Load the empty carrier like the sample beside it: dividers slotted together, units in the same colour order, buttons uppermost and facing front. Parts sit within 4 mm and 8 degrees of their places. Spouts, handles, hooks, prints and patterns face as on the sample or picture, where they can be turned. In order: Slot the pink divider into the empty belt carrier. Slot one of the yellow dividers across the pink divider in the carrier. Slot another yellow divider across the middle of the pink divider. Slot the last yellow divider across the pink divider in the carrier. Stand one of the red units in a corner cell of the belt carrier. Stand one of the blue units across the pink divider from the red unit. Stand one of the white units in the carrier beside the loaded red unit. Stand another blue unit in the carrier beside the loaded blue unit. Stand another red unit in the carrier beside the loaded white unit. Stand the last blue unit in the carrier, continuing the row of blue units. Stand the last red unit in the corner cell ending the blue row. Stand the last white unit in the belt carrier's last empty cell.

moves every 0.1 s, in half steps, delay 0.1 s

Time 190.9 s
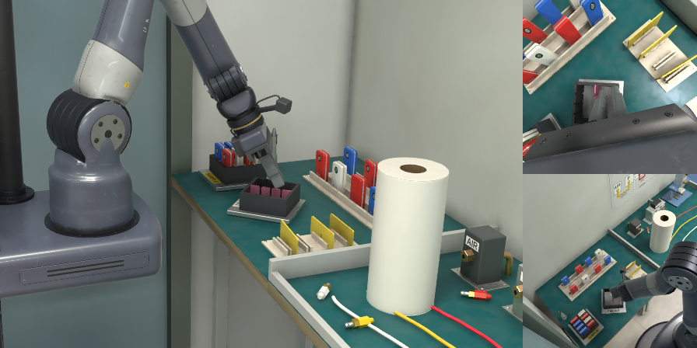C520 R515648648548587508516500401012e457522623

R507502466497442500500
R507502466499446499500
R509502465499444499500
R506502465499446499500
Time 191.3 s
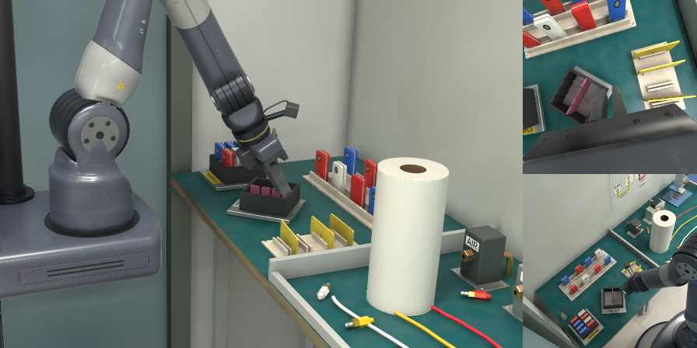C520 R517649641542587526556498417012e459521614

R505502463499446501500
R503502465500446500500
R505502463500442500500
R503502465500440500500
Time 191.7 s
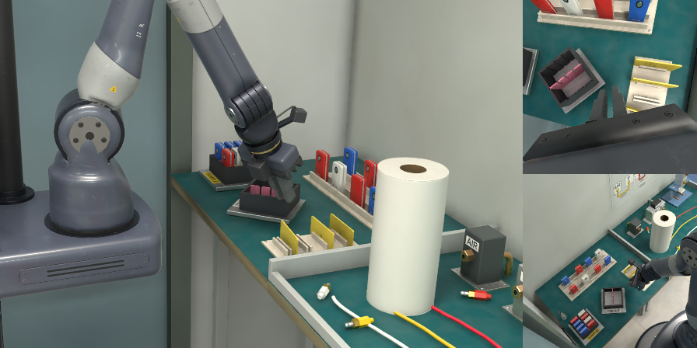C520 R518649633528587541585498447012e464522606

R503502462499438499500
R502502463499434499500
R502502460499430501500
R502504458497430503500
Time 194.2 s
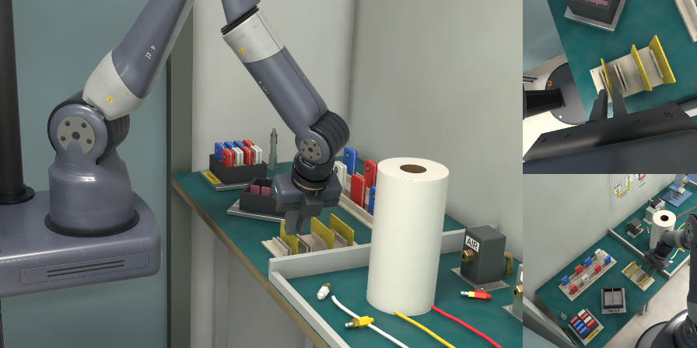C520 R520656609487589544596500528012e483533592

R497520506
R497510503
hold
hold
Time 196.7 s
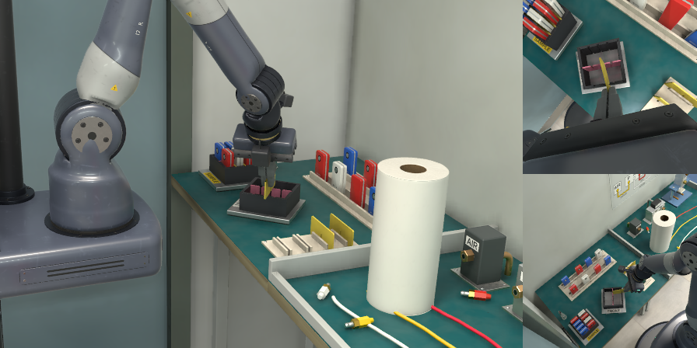C520 R507646651513589543596500471001e459520612

R479500560
R487498539500504500500
R495498518
hold
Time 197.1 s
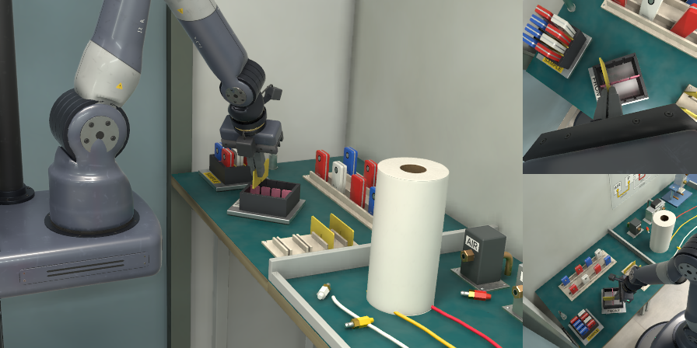C520 R503646660516589542594500466001e457520616

hold
hold
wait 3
R500500497
hold
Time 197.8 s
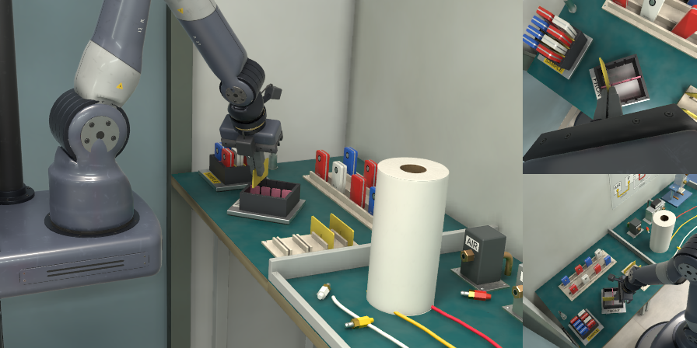C520 R503646660516589542594500466001e457520616

hold
hold
R501504499
R501508499
R501510499501500499500
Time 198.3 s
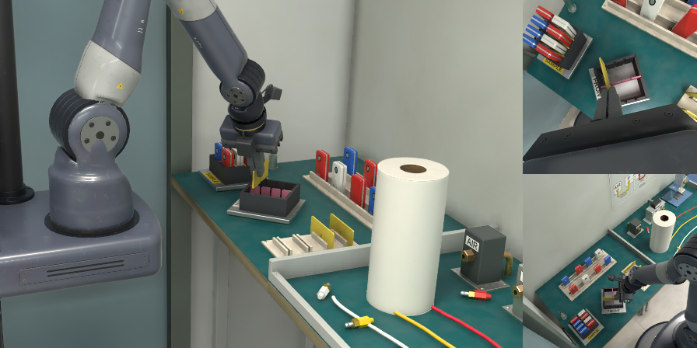C520 R503647660516589542594500466001e458521616

R499508499
R499510499
R500510500
R500516500
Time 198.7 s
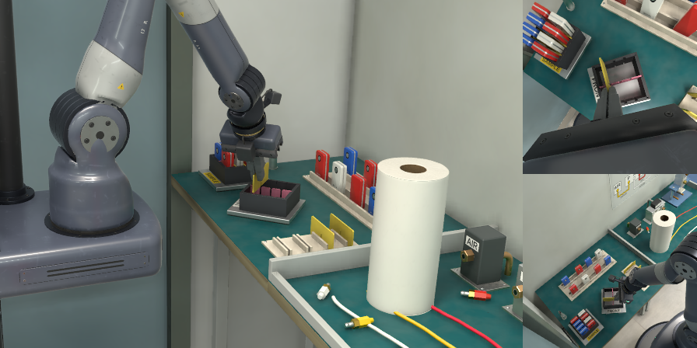C520 R503649660516589543594499466001e460522617

R500520500
R499522499
R499522499
R499520499
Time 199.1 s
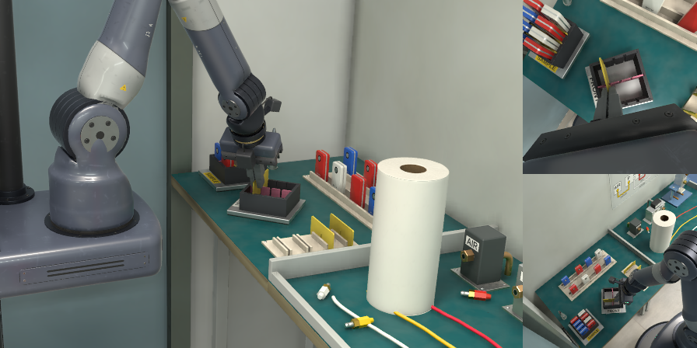C520 R503653660516589543594499466001e465524620

R500518497
R500516497
R500514500
R500508500
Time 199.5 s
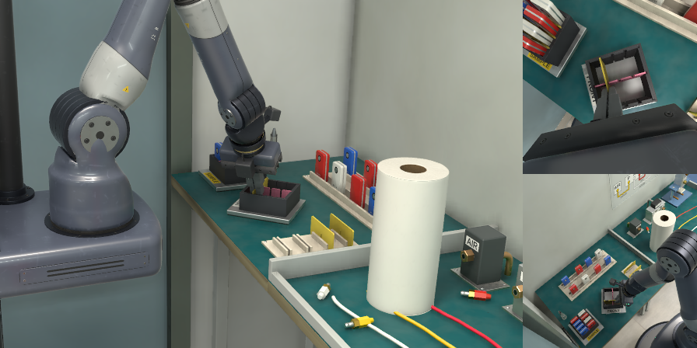C520 R503657660516589543594499466001e469526622

R499504499
R499504499
hold
hold
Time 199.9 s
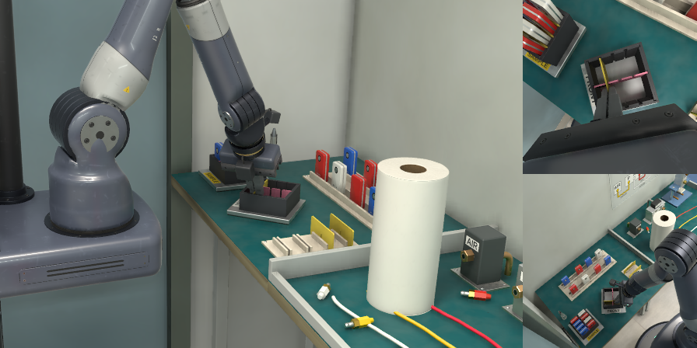C520 R504658660516589543594499466001e469526622

R499502499501500501511
R499500499
hold
hold
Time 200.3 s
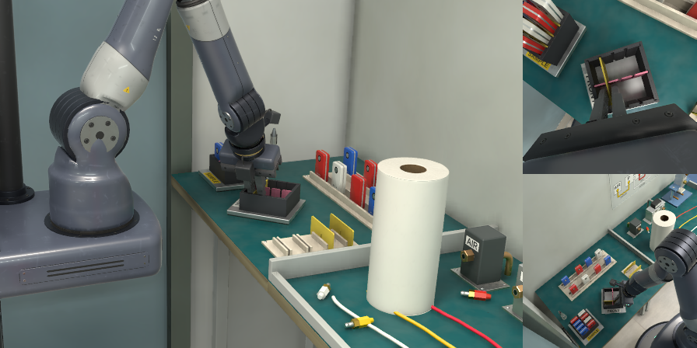C520 R503658660516589543594500466012e469527622

hold
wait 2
R500486500
R501472499
R505460493
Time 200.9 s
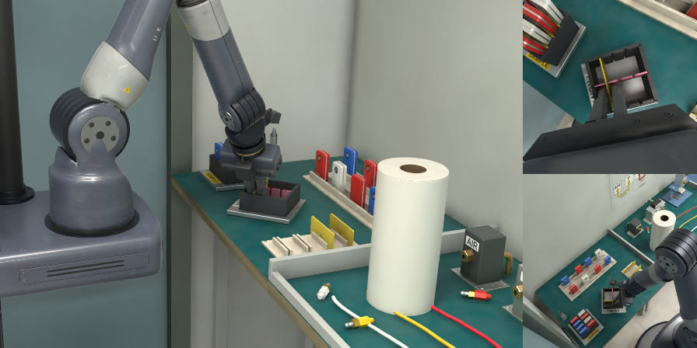C520 R504655660516589544594500466012e467525620

R511456485500496500500
R529468460496486498500
R547484436492474500500
R558498424489462499500
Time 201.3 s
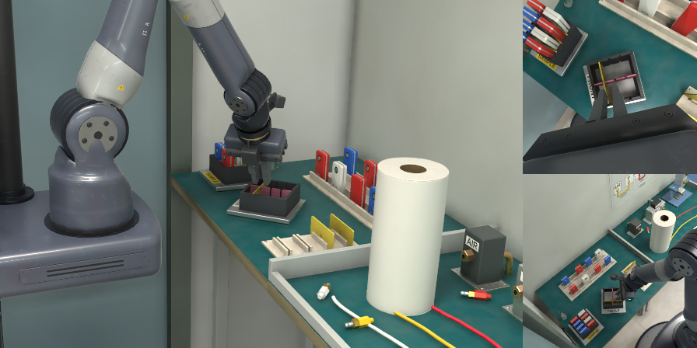C520 R508649654513589543596499473012e464522613

R559504419486452499500
R556506419486448499500
R555506421487448501500
R558506418490448501500
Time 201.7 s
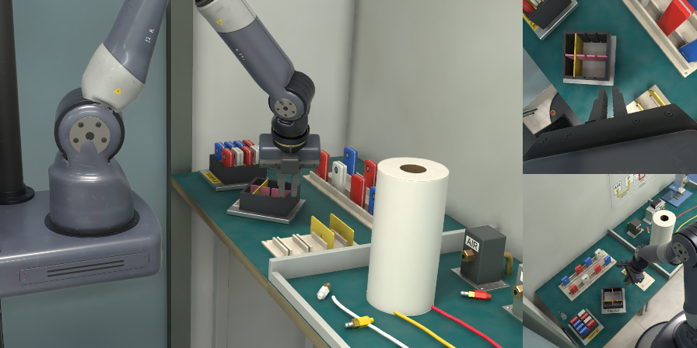C520 R522649634497594535599498514012e474527607

R558506421493452501500
R550506430496466501500
R544504441497480503500
R530502459499492501500
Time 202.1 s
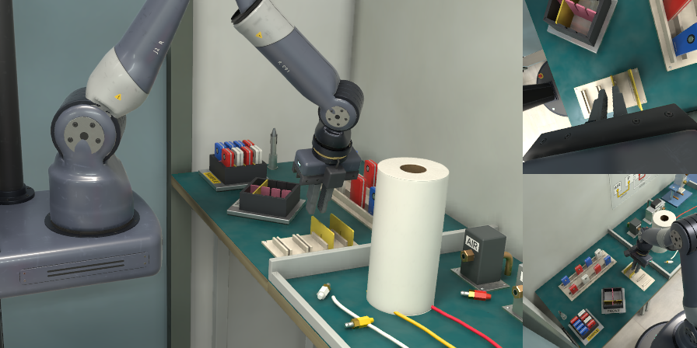C520 R534651619487595529592500540012e484533602

R520502474
R509500486
R502500496
hold
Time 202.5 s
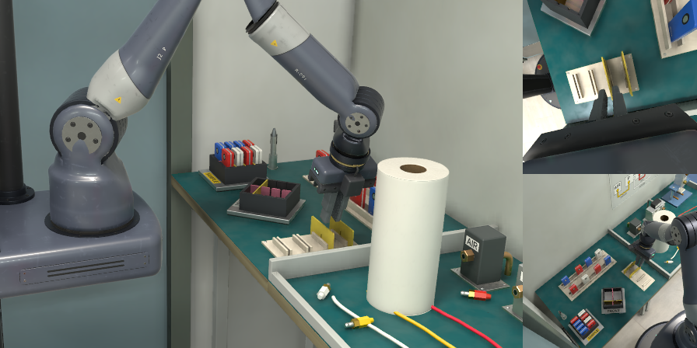C520 R536651615487595529591500541012e486534600

hold
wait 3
R499498501
hold
hold
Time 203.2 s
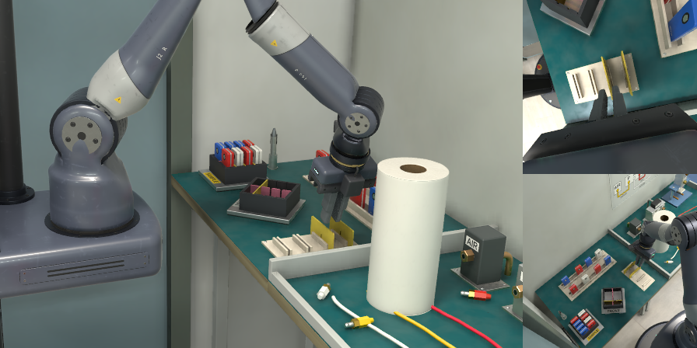C520 R536651615487595529591500541012e486534600

hold
R497510503500502500500
R496522504499506499500
R494530505
R494530505500504500500
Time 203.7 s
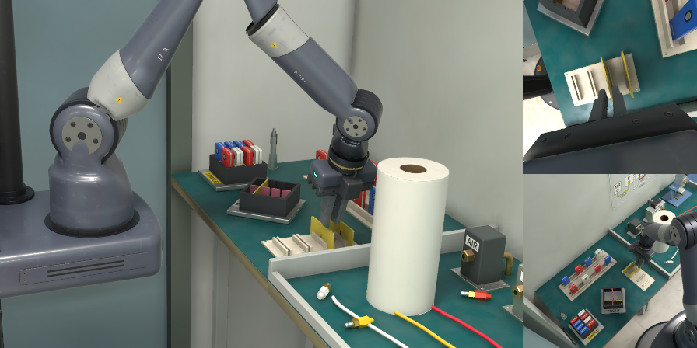C520 R536654616488595529592500538012e488536601

R497526506
R497520503
R497510503
hold
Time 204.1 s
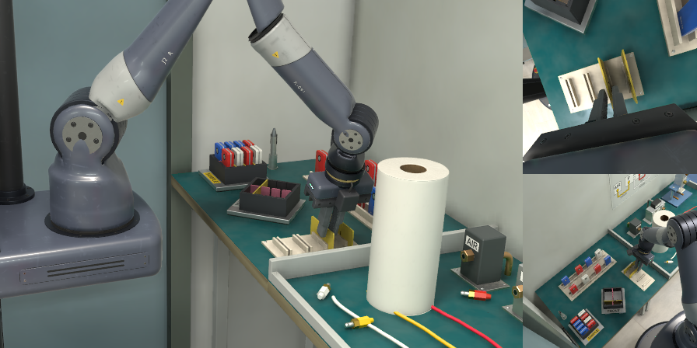C520 R535660617488595529593500537012e490538601

hold
R499498499501500499495
hold
R499498499500500500497
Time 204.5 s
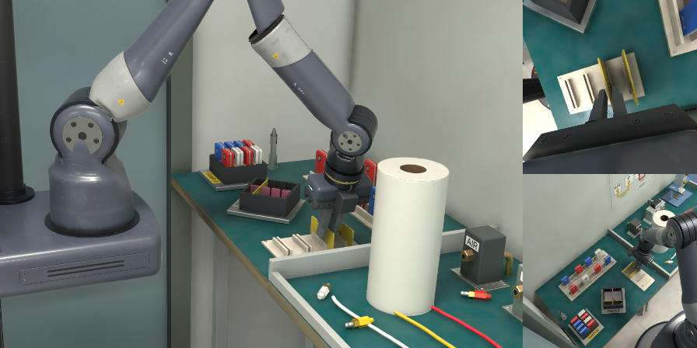C520 R535660617489595529593500537004e490537601

R500500500500500500497
hold
hold
R500484500
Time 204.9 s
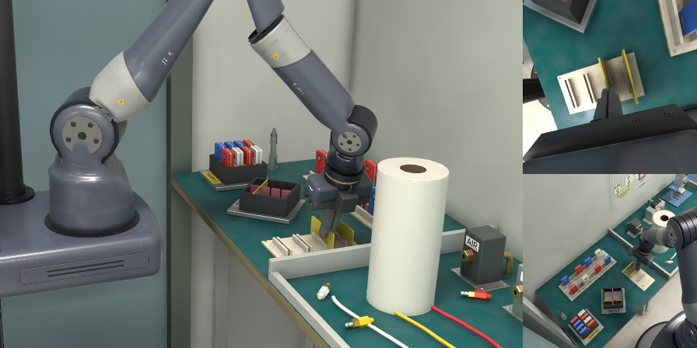C520 R535659617488595529593500537001e490538601

R499468501
R494452508500502500500
R486442521500508500500
R468450545499524499500
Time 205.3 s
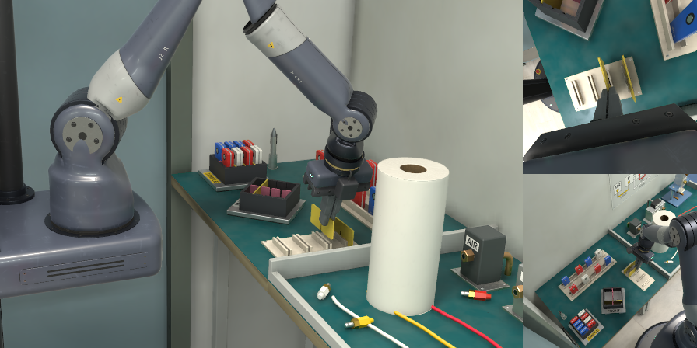C520 R533649621490595530595500532001e483532602

R451468568496540498500
R443484584497552500500
R440492589500558500500
R442498588501558499500
